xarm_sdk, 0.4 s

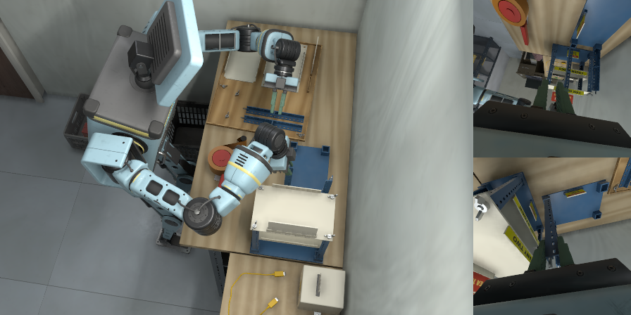R 547 -98 279, 33 4 -94, -9 100 1, 22. L 463 101 302, 1 -79 -62, 100 1 1, 17. Base. Camera 587 -849 1778, -13 44 -89, 97 24 -2
right.set_servo_cartesian([546.8, -98.3, 279.4, 179.6, 19.6, -175.1])
right.set_gripper_position(168)
left.set_servo_cartesian([462.7, 100.5, 302.5, 179.4, 51.9, 90.0])
left.set_gripper_position(128)
base.move(0.0, 0.0, 0.0)

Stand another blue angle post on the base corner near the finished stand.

right.set_servo_cartesian([552.5, -103.2, 267.4, 179.8, 19.8, -175.0])
right.set_gripper_position(0)
left.set_servo_cartesian([462.7, 100.2, 302.4, 179.5, 52.0, 90.0])
